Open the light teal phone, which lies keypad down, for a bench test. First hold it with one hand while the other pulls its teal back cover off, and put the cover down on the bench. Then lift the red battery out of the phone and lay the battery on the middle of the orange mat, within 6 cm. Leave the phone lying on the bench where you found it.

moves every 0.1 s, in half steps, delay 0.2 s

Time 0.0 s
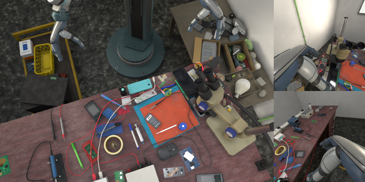C573 R428702356548572450414526456094t515490622i521603619m504605623r487605619l472601598e383640463 L566681364476581447405492531093t515510622i521397619m504395623r487394619l472398598e608680453

hold
Lt507496501i500497499m500499500
Lt534477501i501491496m500490498r500496499
Lt556447489i503477487m500481494r498486493l497496497
Lt551422469i505471479m500465482r497476485l494491493
Lt515413455i504474478m501469481r496470477l491485487
Lt488435462r497478481l491485485
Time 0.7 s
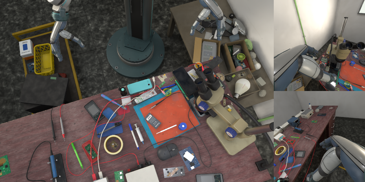C573 R428702356548572450414526456094t515490622i521603619m504605623r487605619l472601598e383640463 L566681364476581447405492531088t549489623i522386615m504386621r487389617l471398598e608680453

Lt478464479i501497497m500491491r498493493l495494494
Lt485489495i499505506m500495495r499499498l498498498
Lt493505505i494524520m499515511r500506506
Lt492521511i491553527m499566522r502545522l502519514
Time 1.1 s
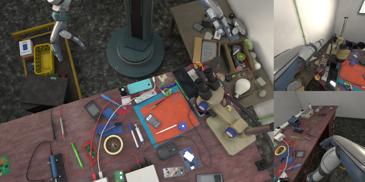C573 R428702356548572450414526456094t515490622i521603619m504605623r487605619l472601598e383640463 L566681364476581447405492531028t564401576i526361594m505355602r483361596l461381584e608680453

Lt484535511i493575519m501597502r506588508l510557516
Lt472544501i497560507m503588473r508594476l516576496
Lt473537495i500533498m500549466r506561464l516564473
Lt481523495i500508498
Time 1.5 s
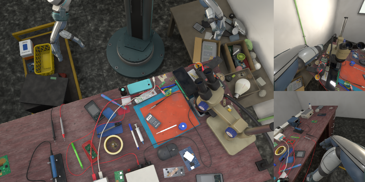C573 R428702356548572450414526456094t515490622i521603619m504605623r487605619l472601598e383640463 L566681364476581447405492531000t550417586i517412623m506414623r485406619l465404600e608680453

Lt491510497i500503499m501505492r501505491
Lt496503497i500503499r500502493l501502494
Rm500499500 Lt498502498i500505498
Ri498500500m500485501r500493502l500498501 Lm500500499
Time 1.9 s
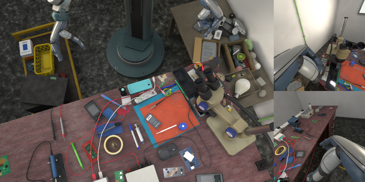C573 R428702356548572450414526456094t515490622i521603619m504605623r487605619l472601598e383640463 L566681365476581447405492531000t523453582i517445621m506463589r491467583l480467574e608680453

Ri496500500m500461494r500464501l501481507 Li501504499
Ri495500500m501442477r501442485l504457503 Li500503499
Rm502449466r503439464l509440482
Rm502470471r504461462l509452467 Li500499500
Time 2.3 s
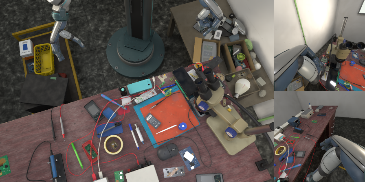C573 R428702356548572450414526456091t515490622i519603619m504588623r487594622l472597601e383640463 L566681364476581447405492531000t522455580i518450619m506464587r491468578l480468571e608680453

Rm501489484r503484472l507474470 Li500501500
Rm501497493l503492484 Li500501500
Rt500501500i500499500l502498495 Li500501500
R508502496499494502500t500512500i499489503r500500497l501500498 L494504494500504500500i500499500
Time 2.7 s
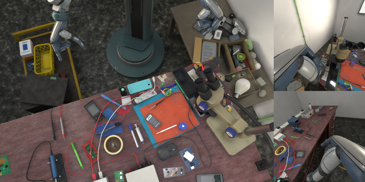C573 R428702356548572450414526456066t515490622i516603619m506537590r491532584l480534577e383640463 L566681364476581447405492531000t522455580i518451619m506463587r491468578l480468571e608680453

R522506493499486504500t500512500i499490503 L485512482501512498500i500499500
R534510486497478508500t500511500 L478520471501520498500i500499500
R544512483496470511500t500509495i500493499 L471526462501526498500
R549512481496466511500t500511487i500489490 L465528460501528498500
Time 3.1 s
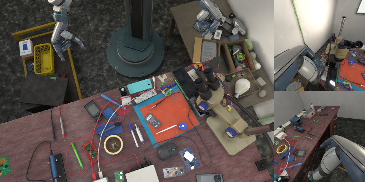C573 R430702355550573452416525451052t515499622i515595621m507536587r491532579l482532571e383640462 L565682363475582448406493535000t522455580i518451619m506463587r491468578l480468571e608681451

R549512481496466511500t500509487i500494493 L464530464501528498500
R551514481496466511500t500502496i500497493 L462534468501530496500
R553512482496466511500t500502496i500497493 L463536472501530496500
R553512482496464511500t500507498i501491499m500499499r500499498l501500499 L464536477501530498500
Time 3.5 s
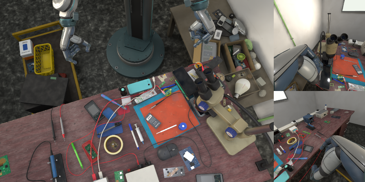C573 R440705352553576463429517432034t515512612i515584615m507536587r491532578l482533571e386640456 L557688355466583455415494553000t522455580i518450619m506463587r491468578l480468571e608683447

R551512481497464509500t500502496i500497495m499500500r500499500l501500500 L465536479501530498500
R551512481497466509500t500507499i501493499m500499499r500499498l501500499 L463538483501530498500
R551512481496466511500t501512498i502486496m500498496r500499496l501499496 L463542485501530498500
R551514481496466511500t500497500i500503499m500500501r499500500l500500501 L462542487501530498500
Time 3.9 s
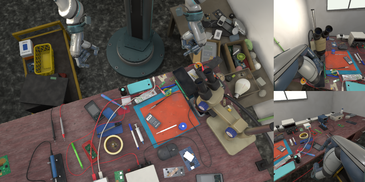C573 R452708348555580476449509415026t515517608i516578611m506536586r491531578l482532570e389642448 L549696350460584465429495570000t522455580i518450619m506463587r491468578l480468571e608684444

R551514481496468511500r500500501 L462542489501528498500
R553516480496466511500m500501502r500501502l500501502 L462544489501528498500
R553516480496466511500m500501501l501501501 L463546490503530499500
R555518481497466509500 L463548490503530499500
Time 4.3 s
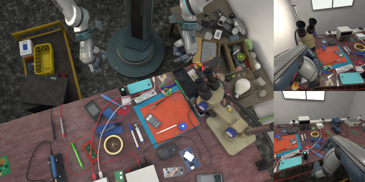C573 R463712344552585487471503404024t516518608i516578608m506535586r491531578l482532570e394644440 L540705347455586475446496584000t522455580i518450619m506463587r491468578l480468571e608685442

R555520483497466509500 L463548490501528498500
R555526481496466511500 L462556489501528496500
R556530479496466511500 L463562490501528496500
R557536482496468511500 L468564489501526498500
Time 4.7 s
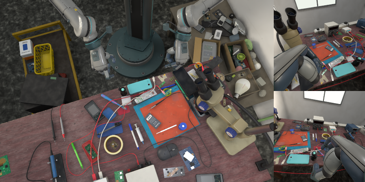C573 R475716341546589499498500400030t516514608i516581608m506536587r491532578l482533570e400650430 L532716345452587487466495594000t522455580i518450619m506463587r491468578l480468571e607685437

R552542484497474509500 L478558490500520500500
R547542487496478507500 L483550494500516500500
R537536490496482505500 L487540495500512500500
R523524493499488502500 L491526497
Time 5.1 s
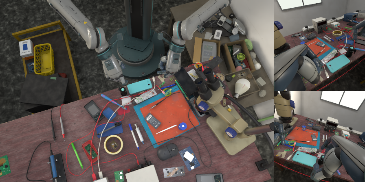C573 R487724337538592507521499402030t516514608i516581608m506536587r491532578l482533570e407660421 L525729343452588497485495599000t522455580i518450619m506463587r491468578l480468571e606685431

R510510497500496500500 L496512501500502500500
hold
hold
R502502501 L501500498
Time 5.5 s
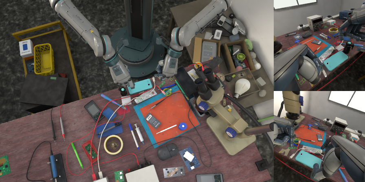C573 R492730335535593510530499405030t516514608i516581608m506536587r491532578l482533570e412666417 L523736342453588501491494599000t522455580i518450619m506463587r491468578l480468571e605685429

R520510505 L494506494
R543520511 L485514488
R561536514497500501500 L476524483
R564548516 L472528482498500499500
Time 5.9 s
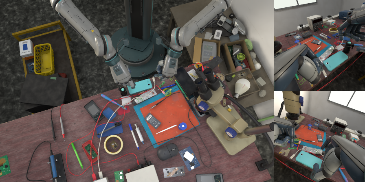C573 R494730336535593509530498405030t516514608i516581608m506536587r491532578l482533570e413666417 L522736342453588500491495599000t522455580i518450619m506463587r491468578l480468571e605685428

R547558512 L476528483
R521562505e529518489 L481526487
R506556502 L488524492
R502544501 L495520496
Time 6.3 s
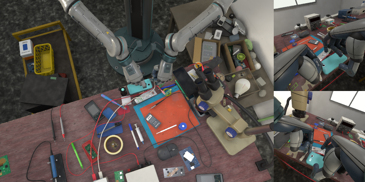C573 R506740338534594508530497405030t516514608i516581608m506536587r491532578l482533570e422668414 L517742338453588500491495599000t522455580i518450619m506463587r491468578l480468571e602685420

R500524500 L500512500
hold
R500500500
hold
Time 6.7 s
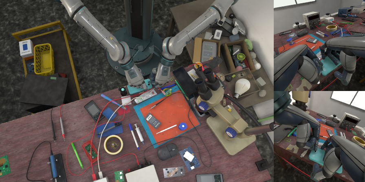C573 R507750339535593508530497405030t516514608i516581608m506536587r491532578l482533570e424671412 L515746337453588500491495599000t522455580i518450619m506463587r491468578l480468571e601686418

L501500498
R501502496 L501504496
R503504491 L499506496
R504506489 L498508495
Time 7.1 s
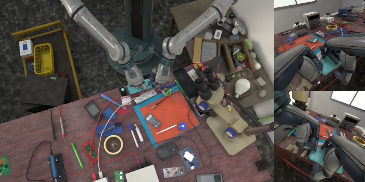C573 R507750339535593508530497405030t516514608i516581608m506536587r491532578l482533570e425671412 L516746337453588500491495599000t522455580i518450619m506463587r491468578l480468571e601686418

R503506491 L498508495
R503502492 L499506497
R501500496
R501500498 L500502500
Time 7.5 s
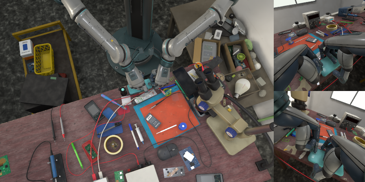C573 R508751336535593508530497405030t516514608i516581608m506536587r491532578l482533570e426674412 L515748336453588500491495599000t522455580i518450619m506463587r491468578l480468571e600686417

hold
hold
hold
hold
L500502500
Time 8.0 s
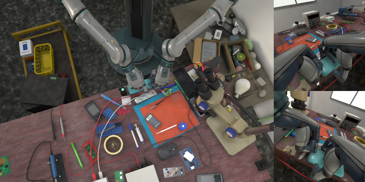C573 R508751336535593508530497405030t516514608i516581608m506536587r491532578l482533570e426674411 L515748336453588500491495599000t522455580i518450619m506463587r491468578l480468571e600686416

L500504500
L500506500
hold
L500506500
hold
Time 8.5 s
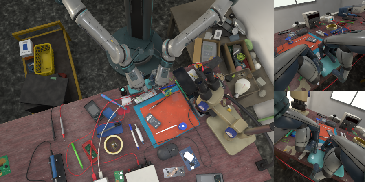C573 R508751336535593508530497405030t516514608i516581608m506536587r491532578l482533570e426674411 L515748336453588499491496599000t522455580i518451619m506463587r491468578l480468571e600686416

hold
Li499498501
R501502498
R501504498 Li499497501
R501508496
R501510496
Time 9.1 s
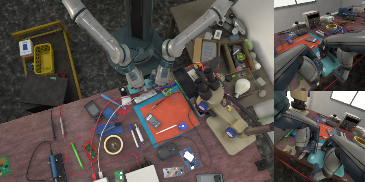C573 R508751336535593508530497405030t516514608i516581608m506536587r491532578l482533570e426674411 L515749336453588499491496599000t522455580i518452619m506463587r491468578l480468571e600686416

R501508498 Li499497501
R501506498 Li499496501
R501506498
hold
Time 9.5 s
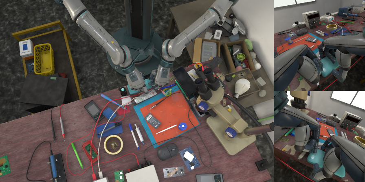C573 R508752336535593508530497405030t516514608i516581608m506536587r491532578l482533570e427676411 L515749336453588499491496599000t522455580i518452619m506463587r491468578l480468571e600686416

R500502500 Li499496501
hold
Li499495501
hold
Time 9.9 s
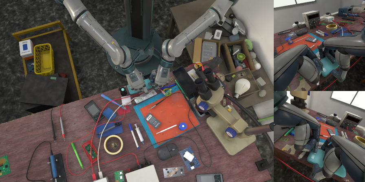C573 R508753336535593508530497405030t516514608i516581608m506536587r491532578l482533570e427676411 L515748336453588499491496599000t522455580i518451619m506463587r491468578l480468571e600686416

hold
R500504500
Rt501506498i501495497
R500506500 Li499495501
Rt501505498i499500500
Rt500502500i500497500m500500499 Li499494502
Rt500503500i501494500m500499497r500499497l501499498
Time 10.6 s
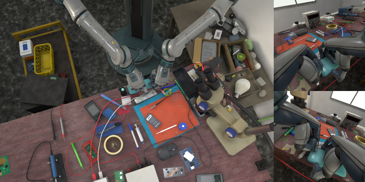C573 R508754336535593508530497405027t516517607i516580606m506536587r491532578l482533570e427676411 L515748336453588499491496599000t522455580i518451619m506463587r491468578l480468571e600686416

Rt500504499i501493497m500498496r500499496l501499497
Rt500505499m500498496r500499496l501499497
Rm500499496r500499496l501500497
hold
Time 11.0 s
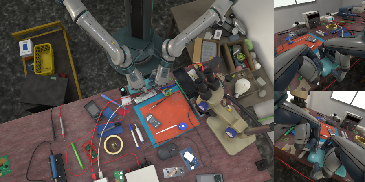C573 R508754336535593508530497405025t516517607i516580606m506535583r492531575l482532567e427676411 L515748336453588499491496599000t522455580i518451619m506463587r491468578l480468571e600686416

hold
hold
R501502498
R501500498
R501496498
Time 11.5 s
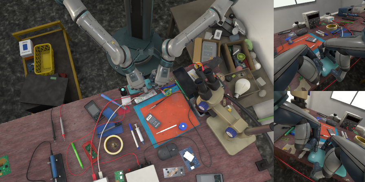C573 R508753336535593508530497405024t516518607i516577604m506534581r492530573l483532565e427676411 L515748336453588499491496599000t522455580i518450619m506463587r491468578l480468571e600686416

R501494498t500507498i500495499m500499499r500500497l501500499
R501492498i501494499m500499498
R501492498t501508498i501493498m501499497r500499496l501500498
Rt501509498i501492498 Li499495501
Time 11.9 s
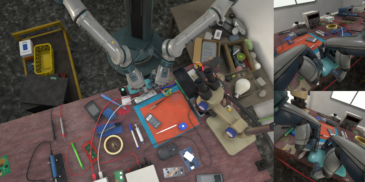C573 R508753336535594508530497405023t516518607i516577605m506534580r492530573l483532565e427676411 L515748336453588499491496599000t522455580i518451619m506463587r491468578l480468571e600686416

Rt501509497i501491497m500500497r500500496l501500498
Rt501510497i501490497r500500497 Li499494501
Rt502511497i502489497m500500497r500500497l501500499 Li498490502
Rt502512496i502488496r499500497l501500499 Li499495501
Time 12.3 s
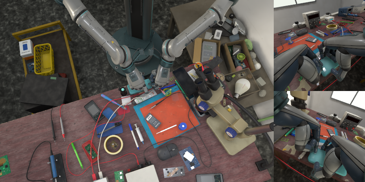C573 R508752336535593508530497405022t516518607i516577605m507533577r492529570l483531562e427676411 L515748336453588499491496599000t522455580i518450619m506463587r491468578l480468571e600686416

R500496500 L501506503i499497501
Rt501513495i502487495m500499498r500500496l501500498 L501504503i500499501
L501506504i500501500
Rt500515495i502485495m500499497r500500496l501500498 Li500502500
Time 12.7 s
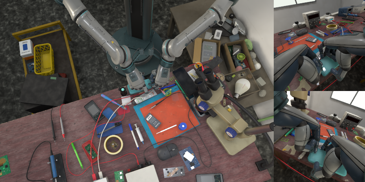C573 R508752336535593508530497405022t517519607i516577605m507533575r492529568l483531560e427676411 L515748336453588499491496599000t522455580i518449618m506463587r491468578l480468571e600686417

L499508504i500504499
L499508502i500503499
L499510502i500501500
Rm500500498 Li500501500
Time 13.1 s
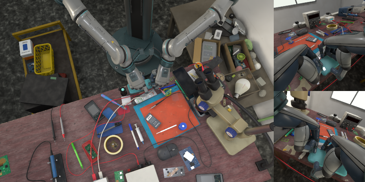C573 R508752336535593508530497405022t516519607i516578606m507532572r492529565l483531558e427675411 L516749336453588499491496599000t522455580i518452618m506463587r491468578l480468571e601686417

Li500501499
Li500503499
hold
Li500503499
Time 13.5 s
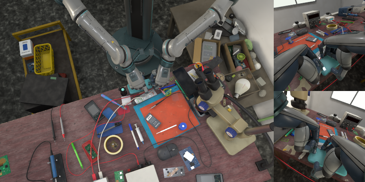C573 R508752336535593508530497405022t516519607i516577606m507532570r492529564l483531557e427675411 L516749336453588499491496599000t522455580i519455617m506463587r491468578l480468571e601686417

R499498497 Li500502499
R499502497 L499504502
R499506497 L500502500i500501499
R498506499 L499498502495500496500i500501499
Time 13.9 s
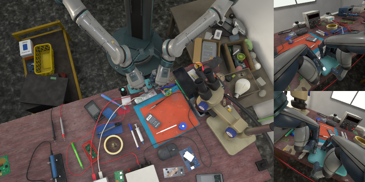C573 R508752336535593508530497405022t516519607i516577606m507532570r492529564l483531557e427676411 L516749336453588499491496599000t522455580i519455617m506464587r491468578l480468571e600686417

R500506500 L499496504487500495500
R500508500 L498494506483500494500i500501499
L496494505483500494500
Li500499501
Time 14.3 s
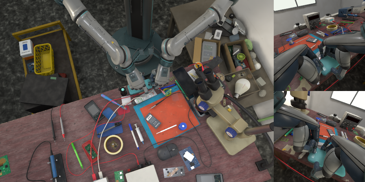C573 R508753336535593508530497405022t516519607i516577606m507532570r492529564l483531557e427676411 L516748336455589494490502600000t522455580i518454618m506464587r491468578l480468571e601686418

Li499496502
Li499496502
hold
hold
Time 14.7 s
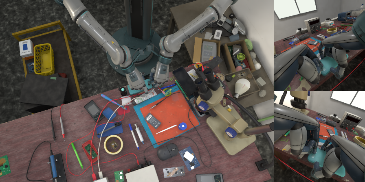C573 R508753336535593508530497405022t516519607i516577606m507532570r492529564l483531557e427676411 L515748337457590488491508599000t522455580i518453618m506464587r491468578l480468571e601686418

L502500494
L501502490
L501504492
L501506496
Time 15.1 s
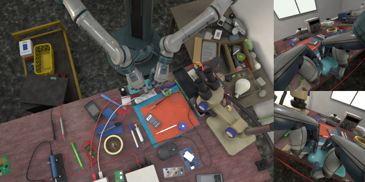C573 R508753336535593508530497405022t516519607i516577606m507532570r492529564l483531557e427676411 L515748336457590489490508599000t522455580i518451619m506464587r491468578l480468571e601686418

hold
L501502498
hold
hold
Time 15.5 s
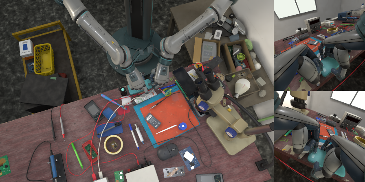C573 R508753336535593508530497405022t517519607i516577606m507532570r492529564l483531557e427676411 L516748335457590489491508599000t522455580i518451619m506464587r491468578l480468571e601686417

hold
hold
L500504500
L500506500
L500508500i500501500
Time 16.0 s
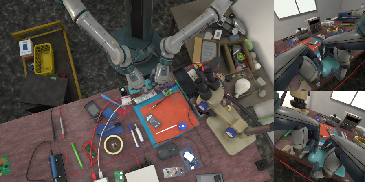C573 R508753336535593508530497405022t517519607i516577606m507532570r492529564l483531557e427676411 L516748335457590488491508599000t522455580i518451619m506464587r491468578l480468571e601686417

L500508500500500500500i500501500
L500508500
L500508500i500499500
Li500498501
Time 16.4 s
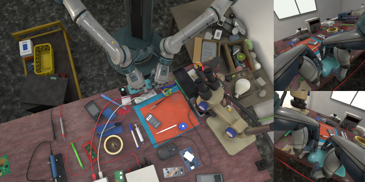C573 R508753336535593508530497405022t517519607i516577606m507532570r492529564l483531557e427676411 L516749335457589488491509599000t522455580i518452619m506464587r491468578l480468571e601686417

hold
Li499500500
Li499498501
Rt500511497i502488496 Li499497501
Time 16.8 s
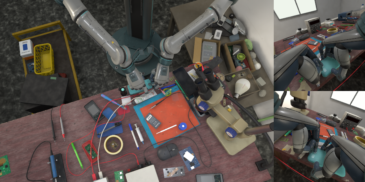C573 R508753336535593508530497405022t517519607i516577606m507532570r492529564l483531557e427676411 L516749335457589488491509599000t522455580i518452619m506464587r491468578l480468571e601686417

Rt500504499i501496499r500500499l501500500
Rt500499500i500501500r500500501l500500501
Rt499496502i499504502r499500500l500500501
Rt499495502i499504503r499500500l500501500 Li499496501
Ri499504503r500500499l501500500
Rl501500500 Li499496501
R501510498i499503501 Li499496501
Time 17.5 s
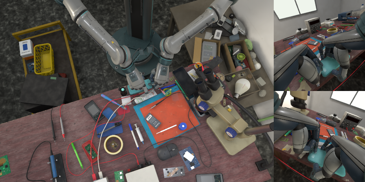C573 R508753336535593507530496405026t516514609i516579607m507532570r492529565l482531558e427676411 L515749335457589488491509599000t522455580i518451619m506464587r491468578l480468571e601686417

Rt501506496i500501500m499504517r499502513l499501513
R500508500t500503499i500498500 Li499495501
R499508502t500505500i501492499m500503511r499502508l500501509
Rt499505499i501490496m500500499r500500498l501500500
